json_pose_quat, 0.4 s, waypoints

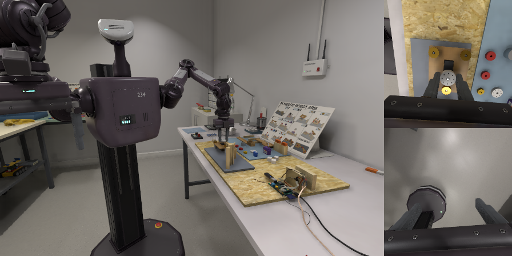R 425 -323 298, 0 0 -100, 0 -100 0, 110. L 201 493 90, 0 0 -100, 50 87 0, 31. Base. Camera 847 -339 410, -72 66 -23, 68 73 -3
{"right": {"position": [0.425, -0.323, 0.298], "rotation": [0.000, -1.000, 0.000, 0.001], "gripper": 0.110}, "left": {"position": [0.201, 0.493, 0.090], "rotation": [0.001, -0.257, -0.966, 0.000], "gripper": 0.031}, "base": [0.000, 0.000, 0.000]}

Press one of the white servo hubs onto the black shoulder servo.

{"right": {"rotation": [0.001, -1.000, 0.000, 0.000]}, "left": {"position": [0.200, 0.493, 0.085], "gripper": 0.000}}
